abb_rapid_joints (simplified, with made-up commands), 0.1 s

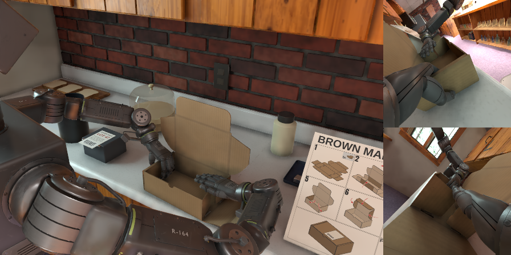R joints 51 33 -56 59 124 -71 -86, 547 -114 915, -6 47 -88, 4 88 47, 23, tips 37 90 61, 23 121 81, 4 129 86, -15 122 81, -33 103 72. L joints 74 37 -93 74 126 -56 -61, 524 102 923, -18 -14 -97, -13 99 -11, 13, tips 15 -27 103, 17 -52 104, 4 -54 104, -10 -55 101, -23 -57 91. Torso joints 781. Base. Camera -91 -613 1589, 65 60 -46, 68 -74 0
T_ROB_R: MoveAbsJ [50.6,32.6,-56.3,59.4,124.0,-70.6,-85.9], v10, fine, tool0;
T_ROB_R: g_MoveTo 22.5;
T_ROB_R: Set_thumb [36.9,89.6,61.4];
T_ROB_R: Set_index [22.5,120.8,81.3];
T_ROB_R: Set_middle [3.9,128.6,85.7];
T_ROB_R: Set_ring [-14.7,121.6,81.5];
T_ROB_R: Set_little [-33.1,102.9,71.7];
T_ROB_L: MoveAbsJ [73.6,37.2,-93.1,74.1,126.4,-55.8,-61.5], v10, fine, tool0;
T_ROB_L: g_MoveTo 12.8;
T_ROB_L: Set_thumb [14.6,-27.4,102.7];
T_ROB_L: Set_index [17.4,-52.0,104.0];
T_ROB_L: Set_middle [4.2,-53.8,103.6];
T_ROB_L: Set_ring [-10.1,-54.5,101.2];
T_ROB_L: Set_little [-23.2,-56.6,91.2];
Set_torso [780.8];
Set_base [0.0,0.0,0.0];

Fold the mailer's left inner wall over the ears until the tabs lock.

T_ROB_R: MoveAbsJ [50.0,32.4,-56.3,58.9,123.9,-70.6,-86.8], v60, fine, tool0;
T_ROB_R: g_MoveTo 25.6;
T_ROB_R: Set_thumb [43.9,86.6,63.4];
T_ROB_R: Set_index [22.1,120.0,81.5];
T_ROB_R: Set_middle [3.9,128.7,85.6];
T_ROB_R: Set_ring [-14.7,121.3,81.6];
T_ROB_R: Set_little [-34.1,102.4,72.6];
T_ROB_L: MoveAbsJ [77.5,40.5,-95.8,81.3,124.9,-51.3,-58.5], v300, fine, tool0;
T_ROB_L: g_MoveTo 31.6;
T_ROB_L: Set_thumb [12.6,-15.4,103.7];
T_ROB_L: Set_index [17.3,-62.0,105.0];
T_ROB_L: Set_middle [3.2,-61.7,104.6];
T_ROB_L: Set_ring [-10.1,-62.2,102.2];
T_ROB_L: Set_little [-21.2,-65.6,91.2];
Set_torso [779.5];
Set_base [0.0,0.1,0.0];
